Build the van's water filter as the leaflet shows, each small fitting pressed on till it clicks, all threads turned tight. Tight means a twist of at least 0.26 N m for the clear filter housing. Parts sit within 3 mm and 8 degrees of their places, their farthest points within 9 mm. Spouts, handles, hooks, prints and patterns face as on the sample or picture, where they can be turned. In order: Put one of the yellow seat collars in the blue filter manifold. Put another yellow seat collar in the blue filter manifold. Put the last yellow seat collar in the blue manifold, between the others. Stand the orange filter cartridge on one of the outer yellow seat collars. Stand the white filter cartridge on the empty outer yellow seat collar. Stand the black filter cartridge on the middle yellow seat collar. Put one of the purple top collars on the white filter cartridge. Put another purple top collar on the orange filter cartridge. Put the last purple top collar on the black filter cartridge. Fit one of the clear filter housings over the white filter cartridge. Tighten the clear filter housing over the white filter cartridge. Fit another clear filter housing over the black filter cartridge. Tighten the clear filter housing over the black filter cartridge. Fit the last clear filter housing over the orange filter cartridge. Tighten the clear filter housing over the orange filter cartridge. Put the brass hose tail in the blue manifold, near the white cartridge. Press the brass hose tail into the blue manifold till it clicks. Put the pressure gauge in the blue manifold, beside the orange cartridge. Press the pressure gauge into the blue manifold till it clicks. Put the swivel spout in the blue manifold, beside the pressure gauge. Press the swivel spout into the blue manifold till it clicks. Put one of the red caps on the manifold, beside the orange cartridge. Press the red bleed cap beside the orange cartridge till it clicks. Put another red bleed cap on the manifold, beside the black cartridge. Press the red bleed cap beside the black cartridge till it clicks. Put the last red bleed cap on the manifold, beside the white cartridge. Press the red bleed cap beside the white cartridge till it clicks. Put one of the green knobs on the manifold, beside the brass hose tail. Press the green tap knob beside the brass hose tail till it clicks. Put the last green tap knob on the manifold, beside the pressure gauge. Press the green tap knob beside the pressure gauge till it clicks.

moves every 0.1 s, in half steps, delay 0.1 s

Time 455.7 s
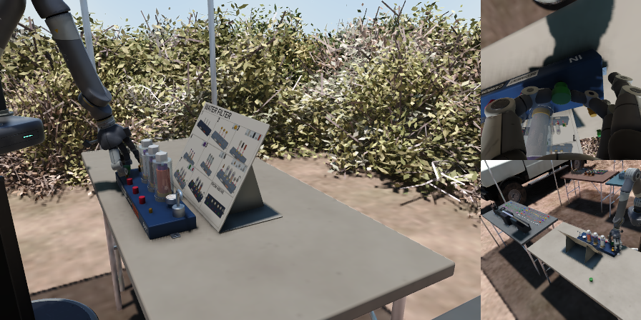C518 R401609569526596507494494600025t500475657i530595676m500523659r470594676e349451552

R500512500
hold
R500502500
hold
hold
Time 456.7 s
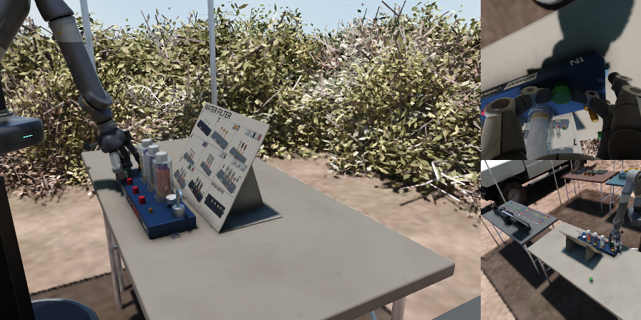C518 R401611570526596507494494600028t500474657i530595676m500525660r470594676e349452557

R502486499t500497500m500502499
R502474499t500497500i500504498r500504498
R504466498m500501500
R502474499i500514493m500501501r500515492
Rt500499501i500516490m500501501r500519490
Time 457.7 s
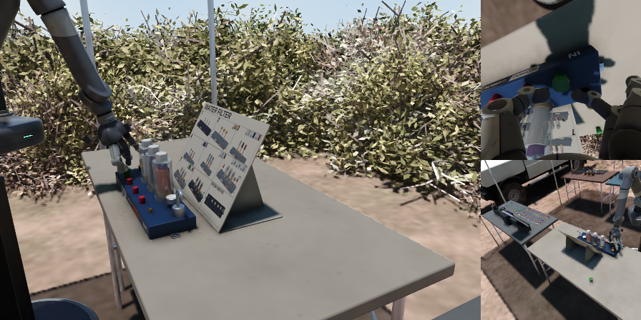C518 R402604569526596507494494600034t500470658i530622659m500528660r470623659e347449544

Rm500495500
R500502500t500503500m500495500
R500502500m500495500
R500502500t500503500
R500506500t500503500
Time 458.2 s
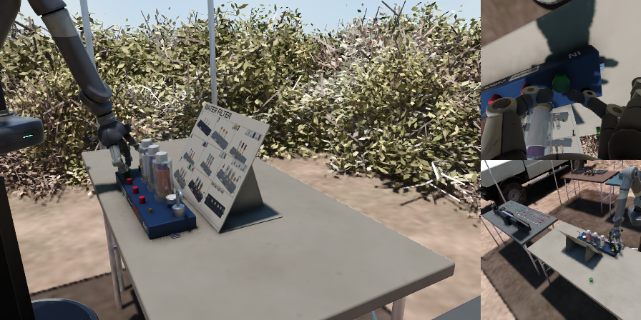C518 R402605570526596507494494600021t500476658i530624657m500520660r470624657e348449545

R500510500t500500499
R498514501t500503499i500497503m500493497r500497503
R499520503t500506498i500494505m500488494r500493506
R499524503t500509497i500493506m500483492r500493506
R498526505t500508499i500492506m500489495r500492506
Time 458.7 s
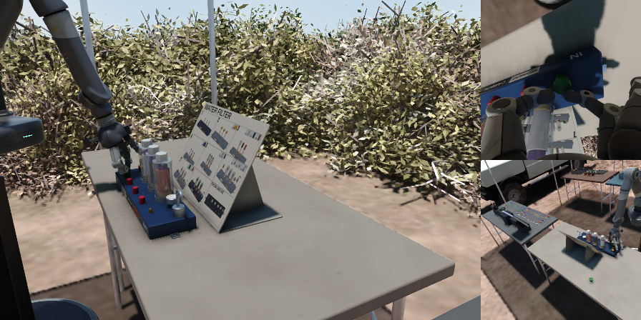C518 R402607568527596507494494600007t500480653i530621660m500510655r470620661e349450549

R496524511t500506502i500492506m500497500r500492506
R495522513t500502505i500492506m500504505r500492506
Rt500500506i500492505m500507506r500492505
Rt500499507i500492505m500509507r500492505
R494514516t500498507i500492505m500510508
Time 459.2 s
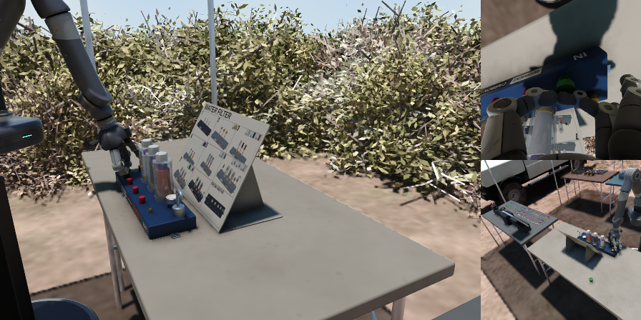C518 R403608568527596507494494600000t500483650i530609669m500504651r470608670e349450550

R494502516i500493504m500511508r500496502
R496496515t500497507i500499501m500511508r500500499
R497494512i500505497r500504497
R498496510i500509495m500505503r500508495
Ri500509494r500509495
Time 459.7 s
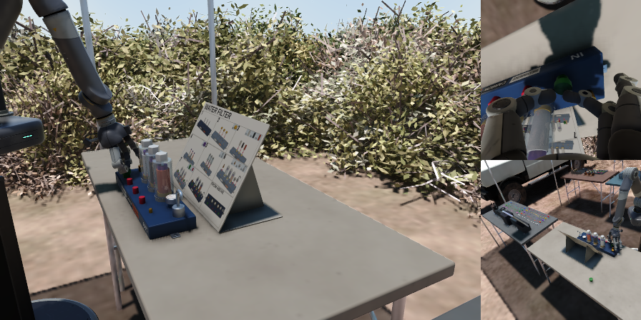C518 R402606569526596507494494600013t500479656i530606671m500515659r470606670e348449545

R500502504t500501502i500516489m500503501r500515489
Ri500514489r500514489
Rt500502502
Rt500502502
Rt500502502
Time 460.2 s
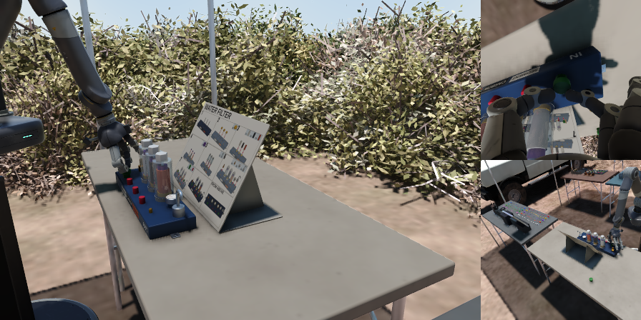C518 R402606569526596507494494600016t500479657i530623658m500518660r470624658e348449545

R501500502500500500500t500502502i500501499
hold
R501502502
hold
hold
R501494502t500492501m500508500
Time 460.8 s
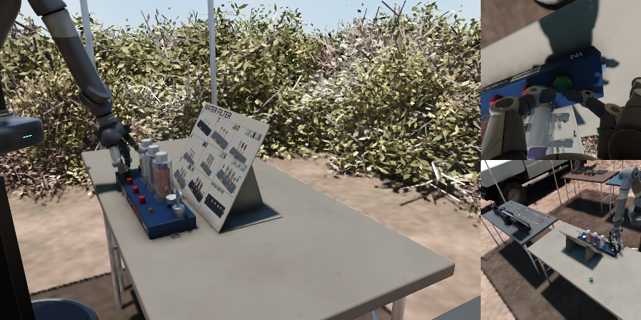C518 R402605569526596507494495600015t500480658i530625657m500518660r470625657e348449545

R501482502t500483503m500513500
R500462500t500485501m500512500
R499444498t500491500
R499430498t500498499e447472455
R500424500t500500498e437472466
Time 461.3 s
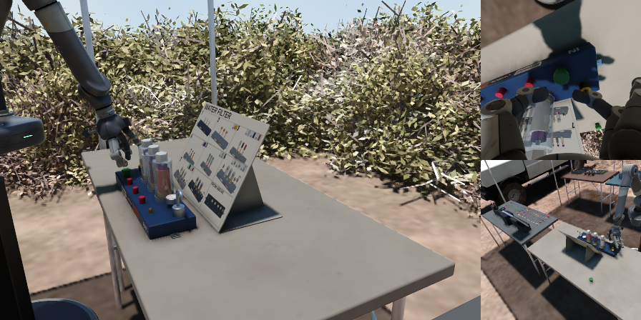C518 R402595569526596507494495600042t500466659i530625657m500531660r470625657e339444534

R501420502
R500420500
R500428500
R501440502
R503458501
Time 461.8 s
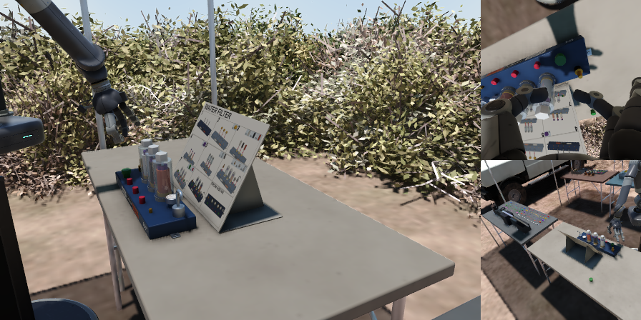C518 R402574569527596507494495600042t500466658i530625657m500532660r470625657e320438532

R502474499
R502488499
hold
R500500500
hold
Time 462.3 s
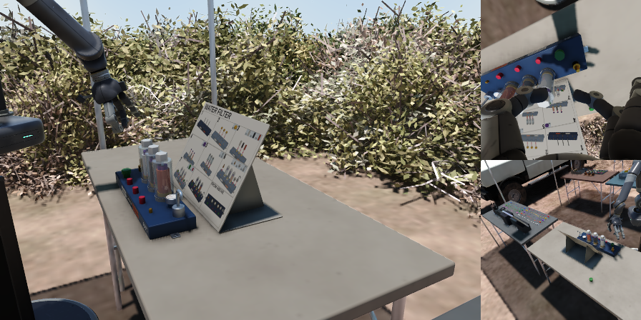C518 R402569569526596507494495600042t500466658i530625657m500532660r470625657e317437533

B500500501
B503500507
B509500518
B515500532
R503502501 B521501544
B526501554
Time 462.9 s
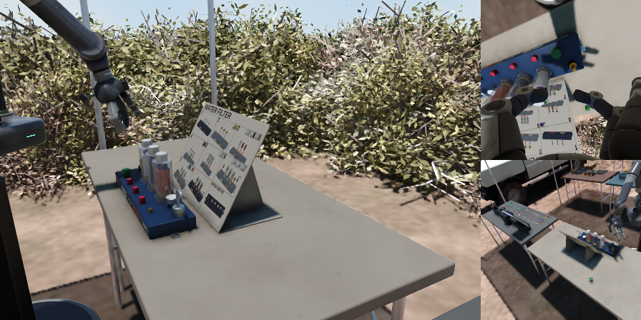C518 R404569575526596509487494599042t500466658i530625657m500532660r470625657e323437534

R501500502 B530502561
R500500500 B533502568
B535502572
B536502573
B536502574
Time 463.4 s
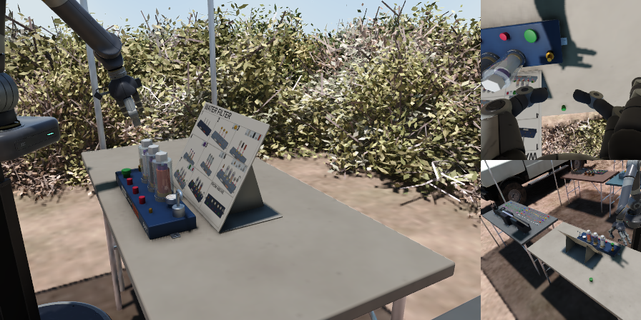C518 R409569599523596515463494593042t500466658i530625657m500532660r470625657e341437538

B535502571
B532502566
B528502558
B524501549
B519501537
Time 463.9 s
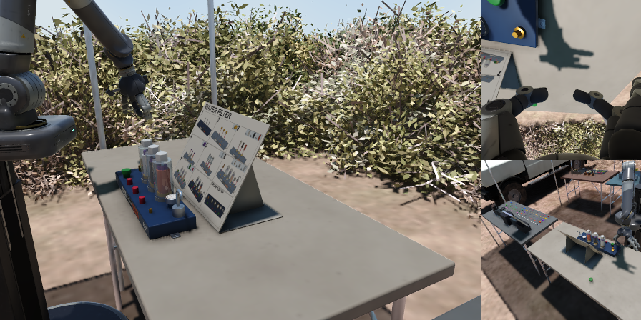C518 R407569622518596520441495580042t500466658i530625657m500532660r470625657e357437546

B512501526
R500498498 B506501513
R500498498
R500500498
hold
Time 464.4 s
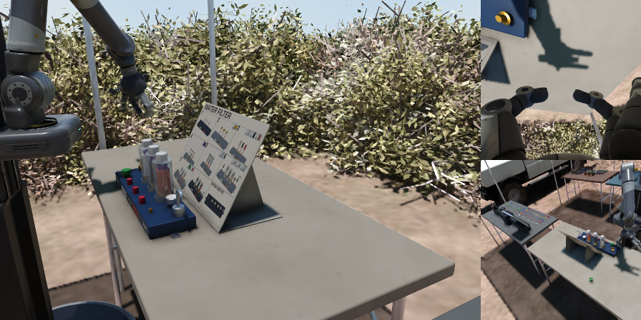C518 R406569628517596521436495576042t500466658i530625657m500532660r470625657e359437548

hold
R502498500 B500500500
R508494500500504500500
R518490501498510502500
R534490502498516502500
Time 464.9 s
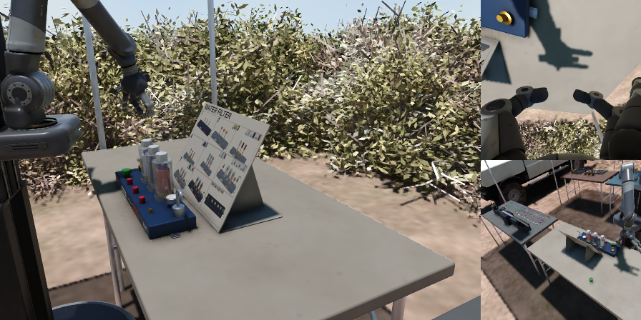C518 R408568628517596520438495579042t500466658i530625657m500532660r470625657e360437548

R552490506497522504500
R566500507497528506500
R572514508495532505500
R576528508495532503500
R576536508497532504500
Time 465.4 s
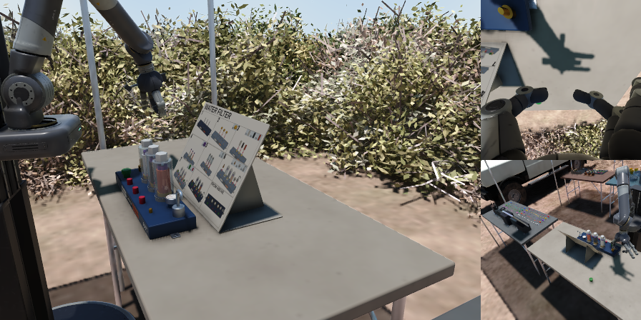C518 R426570630517598512462496592042t500466658i530625657m500532660r470625657e377442553

R576540506497534504500
R576542506497534506500
R576542508497532506500
R576542506499532504500
R574540506499534504500
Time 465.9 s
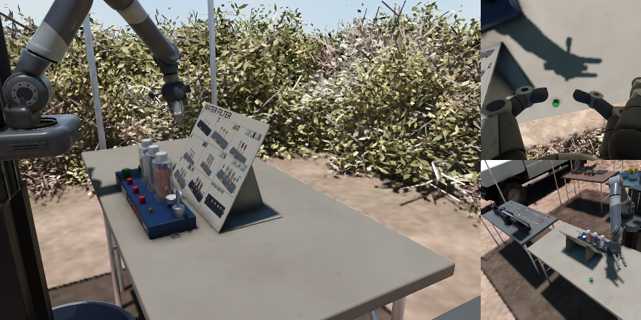C518 R447582632514599504493497600042t500466658i530625657m500532660r470625657e396454562

R574540506499534504500
R576542506499532504500
R576542506501532506500
R576540506501532504500
R576540506501532504500
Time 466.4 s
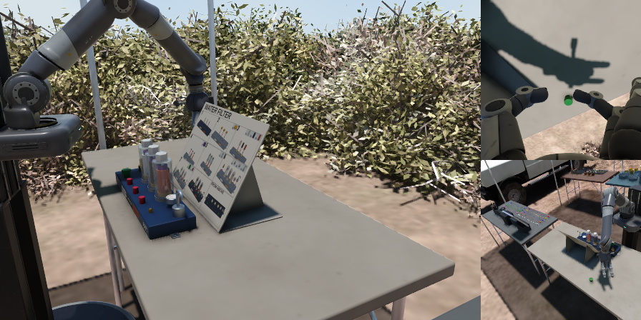C518 R468594633508600499526499597042t500466658i530625657m500532660r470625657e411469570

R576542508501532504500
R576542506503534505500
R574544506503532505500
R573542504503530505500
R560542505504526503500
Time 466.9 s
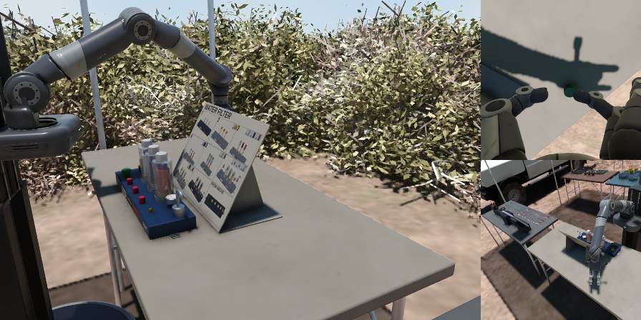C518 R489605635501600499554500584042t500466658i530625657m500532660r470625657e423491577

R546538503502520502500
R528530501502512500500
R516522503502506498500
hold
R502502500
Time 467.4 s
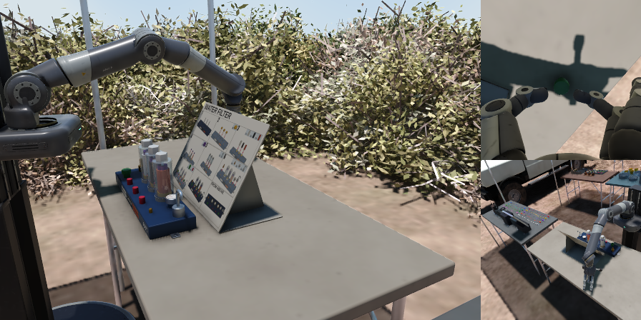C518 R496613636500600500563500577042t500466658i530625657m500532660r470625657e427502579

hold
R500500498500500500500
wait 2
R500510500
R500522500
R500528500
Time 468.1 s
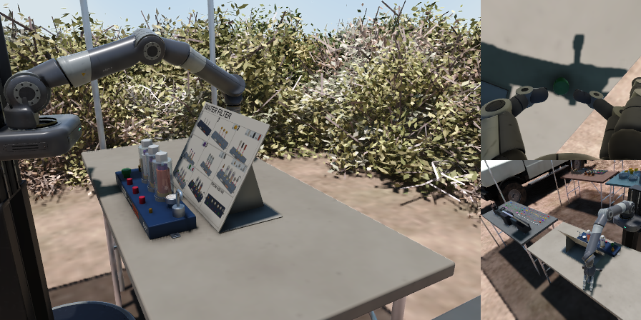C518 R496615635500600500563500577042t500466658i530625657m500532660r470625657e427503579

R500528500
R498524500
R498518500
hold
R500502498
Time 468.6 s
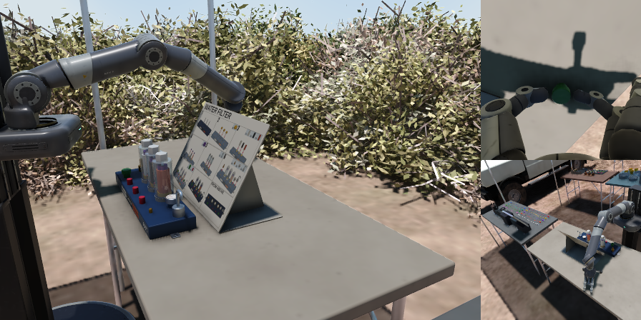C518 R496621636500600500563500577042t500466658i530625657m500532660r470625657e428507580

hold
hold
Rt500505500m500496500
Rt500513500m500488500
R500500500m500488500
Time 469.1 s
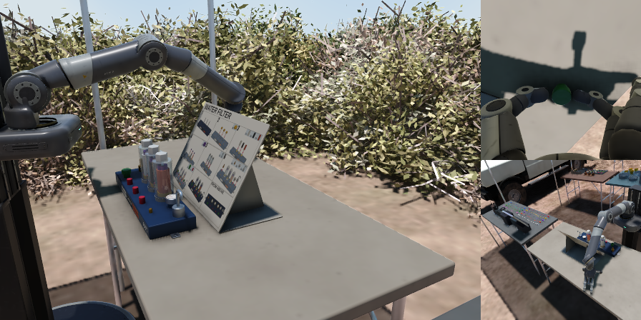C518 R496621635500600500563500577034t500470658i530625657m500528660r470625657e428507580

Rt500504498i500498502m500494497r500498502
Rt500508495i500493506m500485491r500493506
Rt500514491i500493506m500474483
R500498500t500516491i500492506m500474484r500492506
R498488498t500517492i500492506m500472485r500492506
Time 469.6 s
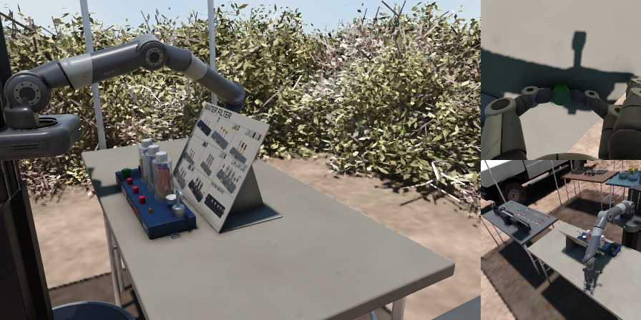C518 R496621635500600500563500577025t500475656i530617663m500524658r470618663e428507580

R499472496500502500500i500492506r500492506
R496450491500504500500i500492505r500492505
R495430485500506500500i500492505r500492505e490448478
R490412478500510500500i500492505r500492505
R489402473500512502500i500492505r500492505
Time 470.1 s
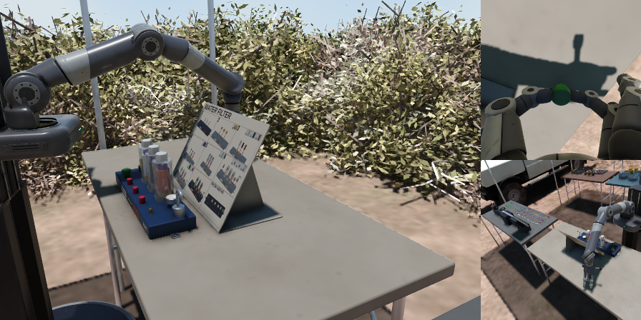C518 R495606632501600500567499574025t500475657i530605671m500524659r470605671e425494575

R489398473500512502500i500492504r500492504
R487400473500512502500
R487398471500514502500
R488398469498514502500i500497501r500497501
R487398471498512500500
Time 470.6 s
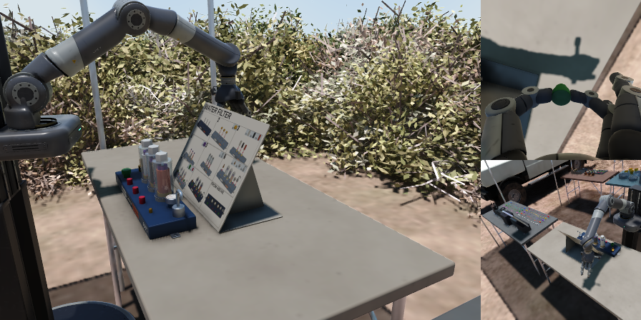C518 R492577624501600500576499565025t500475657i530597675m500524659r470597675e417475568

R487400471500512500500
R486402467500514502500
R485406462500518502500
R482418454500522502500
R476432444500524502500
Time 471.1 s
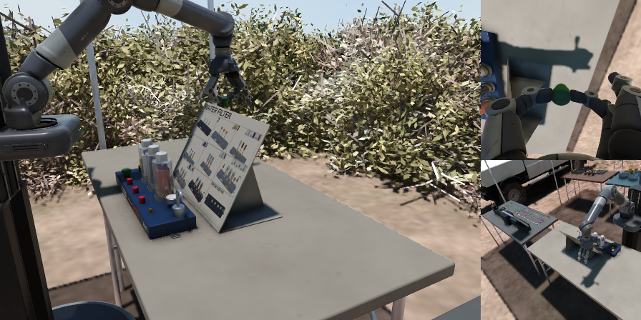C518 R487551614501600501585499552025t500475657i530595676m500524659r470595676e406461561

R472448434498528502500
R471460427498532502500
R468474423500534502500
R467482418500536502500
R465486416500536502500
